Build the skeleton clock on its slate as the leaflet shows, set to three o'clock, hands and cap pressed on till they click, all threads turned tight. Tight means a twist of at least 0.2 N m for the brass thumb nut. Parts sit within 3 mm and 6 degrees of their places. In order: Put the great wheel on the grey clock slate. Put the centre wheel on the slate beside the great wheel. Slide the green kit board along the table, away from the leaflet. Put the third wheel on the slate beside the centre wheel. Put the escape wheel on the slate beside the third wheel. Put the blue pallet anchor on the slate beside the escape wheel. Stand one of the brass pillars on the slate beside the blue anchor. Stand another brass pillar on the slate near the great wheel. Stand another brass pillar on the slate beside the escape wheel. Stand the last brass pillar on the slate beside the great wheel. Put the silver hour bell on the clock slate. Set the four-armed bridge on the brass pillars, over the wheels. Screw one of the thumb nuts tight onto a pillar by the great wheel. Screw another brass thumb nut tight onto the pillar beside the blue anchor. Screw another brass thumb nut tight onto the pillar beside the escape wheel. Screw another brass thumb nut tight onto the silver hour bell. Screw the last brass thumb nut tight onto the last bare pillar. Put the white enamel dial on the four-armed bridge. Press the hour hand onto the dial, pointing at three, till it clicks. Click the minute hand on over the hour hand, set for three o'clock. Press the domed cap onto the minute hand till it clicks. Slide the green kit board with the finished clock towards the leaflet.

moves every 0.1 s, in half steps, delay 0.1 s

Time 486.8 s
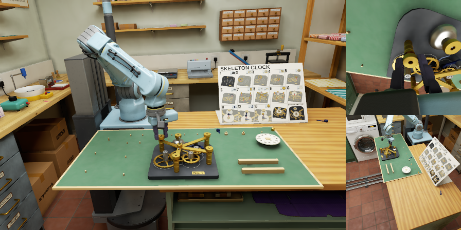C523 R481601436500600500591500542024e422516482

R497500510500586500500e530470523
R498500511500600500500e533470524
R501500513502602499500
R502500512500602500500
R507500512500604500500
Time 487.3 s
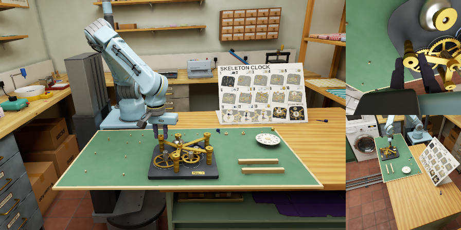C523 R481601439500600500593500463024e428510487

R508500510502602499500
R510500509502604499500
R512502508501606502500e532488511
R513502506501608502500e531492509
R514502503502606499500
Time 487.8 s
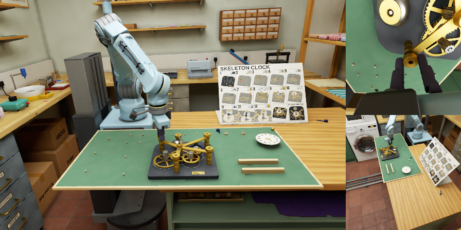C523 R483601440500600499519499402024e437505491

R515502501502608499500
R514502497502612499500
R515502494502614499500
R512502491502612499500
R511502489502612499500e532504501
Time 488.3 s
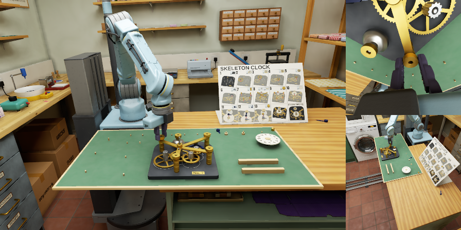C523 R486601440500600499424500434024e447503495

R508502488502612499500e530504499
R505502485500614500500e530504501
R503502484500616500500
R499502485500618500500
R496502484500616500500
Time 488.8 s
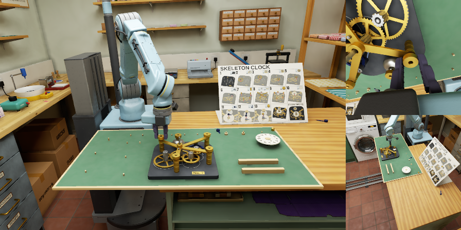C523 R487601437500600500407500536024e456503496

R492502486500620500500
R489502489500620500500e527504505
R488502492500620500500e526504505
R487502494500618500500e528504506
R486502497501616502500e531504509
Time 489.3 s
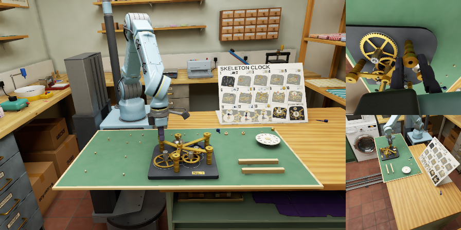C523 R485601435500600500492500600024e464504499

R485502501501618502500e532504511
R486504503500618500500
R488504507500618500500
R488504509501620502500
R492504512501618502500
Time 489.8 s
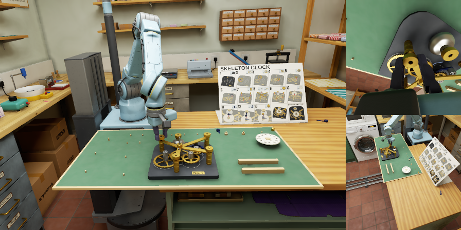C523 R482601436501600500586500551024e473505503

R495502510501598502500e531506514
R498502505501552502500
hold
hold
R496502500501494502510
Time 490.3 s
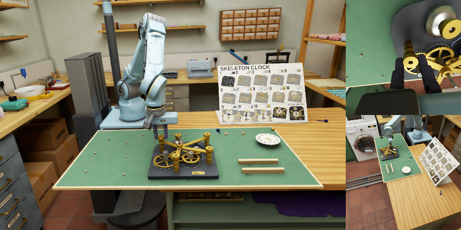C523 R481601438501600500600499497024e479505506

R495504498501482502508e507506497
R498502494500456500500
R501500491500428500500
R499498487500414500500
R505500485500398500500
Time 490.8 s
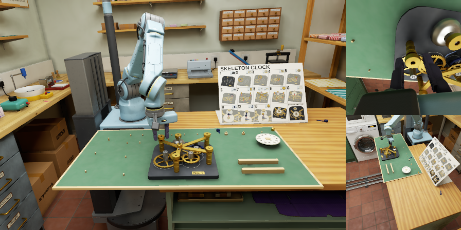C523 R481601436500600500593500536032e478506504

R510502488502386499500
R512500491502382499500
R514500492499382498500
R518500495499380498500
R517500500500384500500
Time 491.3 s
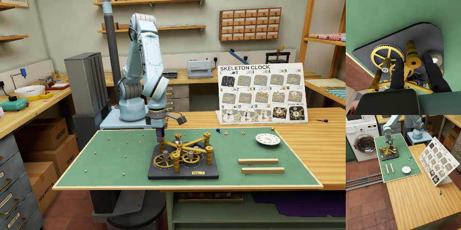C523 R484602433500600500512500599032e469505500

R517498504500382500500e468498489
R515498507500382500500e466496489
R512500510500382500500e469496491
R511502513500382500500
R508500514500382500500
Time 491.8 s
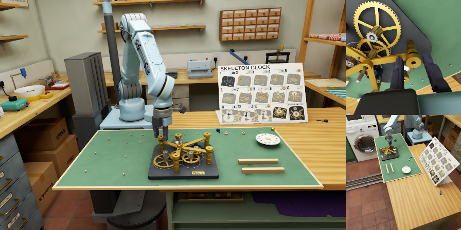C523 R488602435500600500415500553032e461504497

R505500518502384499500
R501500519502384499500
R496500517499384498500
R492500514499384498500e460498496
R490500512500386500500e459500494
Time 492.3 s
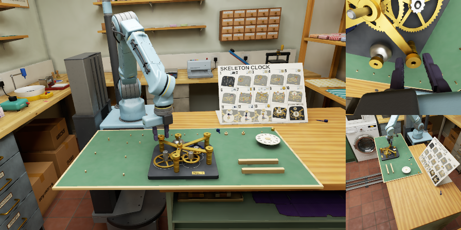C523 R488602440500600500415500448032e453503496

R486500509500386500500e461500493
R488500509500388500500e463502493
R486500503500390500500e460504491
R485500501499392498500
R484500497499394498500
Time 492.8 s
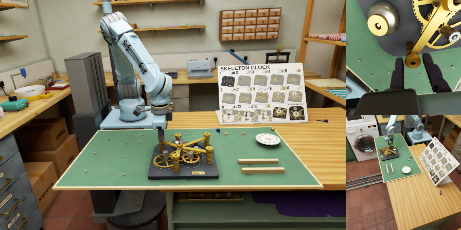C523 R484602441500600500504500400032e442504493

R485500495500392500500
R488500492500392500500
R490500491500398500500
R491500488500398500500e465520481
R495500487500398500500e461526476
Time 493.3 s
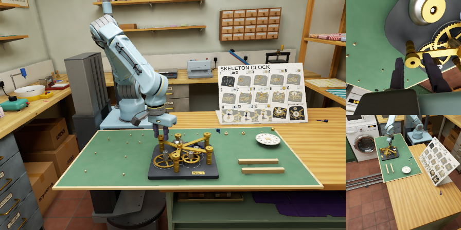C523 R481601440500600499586500450032e433507490

R499500485502396499500e445542463
R503500486502392499500e429566448
R505500485499394498488e426580445
R505500490499426498500e454558464
R505500496500464500500e486526486
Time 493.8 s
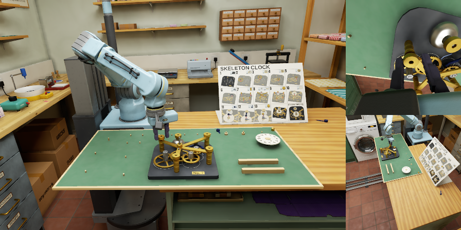C523 R481602436501600500591500542026e417520479

R502500499500488500500
R502500499500496500491
hold
hold
R498502505500548500500e530458523
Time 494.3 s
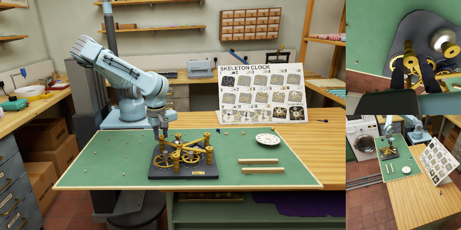C523 R481602436500600500586500551024e415524477

R496502512501596502500e565422548
R497502514501608502500e581424555
R499502513501608502500e566446545
R503502514501608502500e545468528
R505502513501604502500
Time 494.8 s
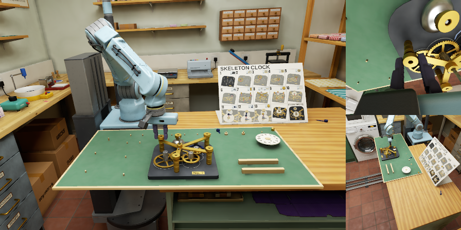C523 R481601438501600500595499469024e429510487

R507502512501604502500
R511502511503608501500
R512502508503606501500
R514502508501608502500
R515502505501608502500e533494509
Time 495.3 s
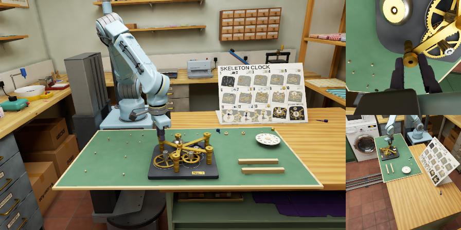C523 R483601440500600499526499404024e439505492

R515502501502612499500
R516502498502614499500
R515502494500614500500
R514502492500612500500
R513504489500614500500
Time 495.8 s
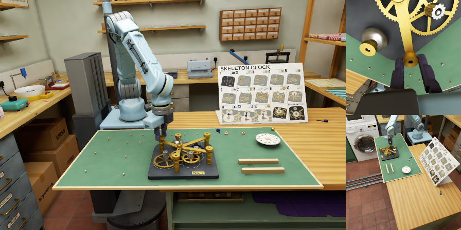C523 R486601440500600500429499429024e448503495

R510504488500614500500
R507504485500616500500e530504501
R503504484500616500500e528506500
R500504483500618500500e531506503
R496504484500622500500e534506504
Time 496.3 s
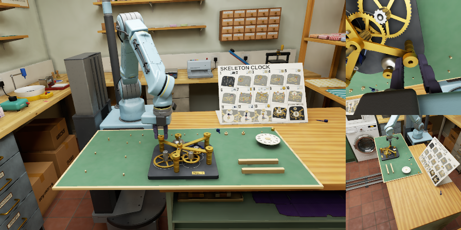C523 R487601437500600500404500529024e457503497

R492504486500620500500e532506505
R489504487500620500500e530506506
R488504490499620503500e533504507
R485504493499620503500
R483504496500620500500
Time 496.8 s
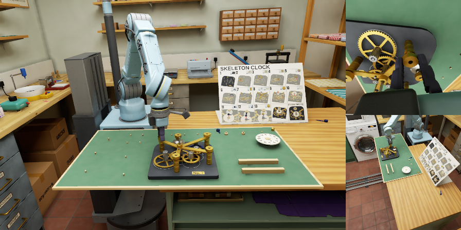C523 R485601435500600500485500599024e466504499

R483504500500622500500
R484504504499620503500
R485504506499620503500e534506515
R486504509501620502500
R492504512501618502500
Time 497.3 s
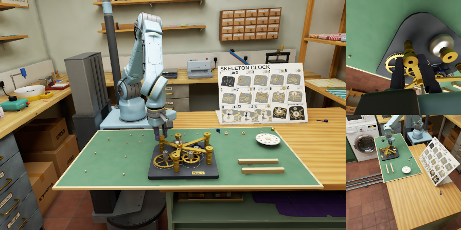C523 R482601436501600500582499557024e475505503

R493504509499590503500
R496504506499542503500
R496504501
R496504501501502502500
R496504501501502502510
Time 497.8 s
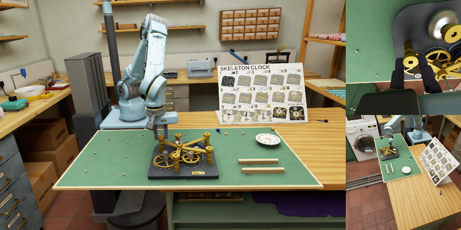C523 R482601437501600500600499509024e481507506

R496504500501498502507
R497502499501490502500
R500500494500460500500
R500498489500418500500
R503498486500392500500e456492480
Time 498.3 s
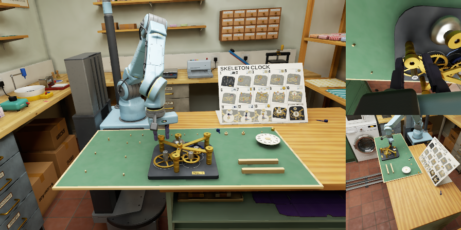C523 R481602436500600500595500530031e480507505

R508500486499384498500
R510500488501384497500
R514500491502386499500
R516500496500386500500
R517500500500386500500
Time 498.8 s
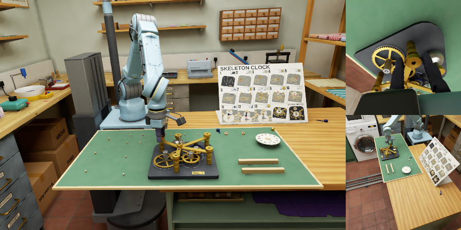C523 R484602433500600500518500598031e470505500

R516500503500384500500e468496489
R515500505499386498500
R512498510499384498500
R513500512500384500500
R509500514500384500500
